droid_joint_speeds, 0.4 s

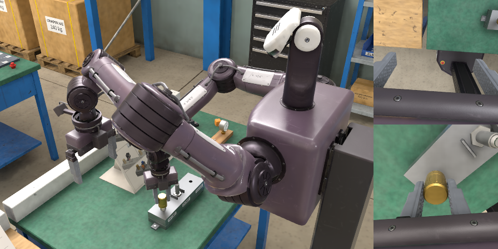R joints 91 0 -118 76 -63 8 -153, 472 35 101, 0 0 -100, -62 -78 0, 32. L joints -18 141 29 105 -76 46 132, 449 310 445, 0 0 -100, 0 -100 0, 110. Torso joints 817. Base. Camera -197 805 1064, 49 -68 -54, -82 -57 -2

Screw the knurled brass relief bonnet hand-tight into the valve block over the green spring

[-0.06, -0.02, -0.04, -0.05, 0.04, -0.02, -0.02, 0.80, 0.00, 0.00, 0.00, 0.00, 0.00, 0.00, 0.00, 0.00, 0.000, 0.000, 0.000, 0.000]
